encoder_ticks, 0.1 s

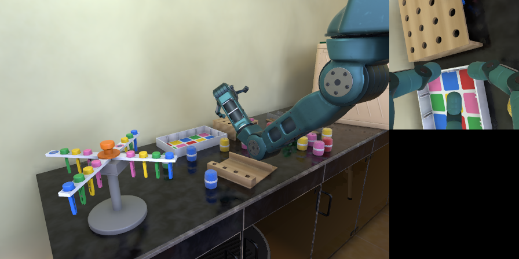R joints 14 41 89 -49 -65 -144, 646 -284 162, 34 -54 -77, -41 65 -64, 35, tips 0 -26 153, 22 13 153, -22 13 153. Torso joints 456. Base. Camera -79 630 475, 69 -65 -32, -69 -72 -4
2205,2510,3062,1489,1313,413,35,0,-26,153,22,13,153,-22,13,153,456,0,0,2048

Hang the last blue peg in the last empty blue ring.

2281,2538,2967,1525,1399,427,35,0,-26,152,23,14,153,-23,13,153,456,0,0,2048
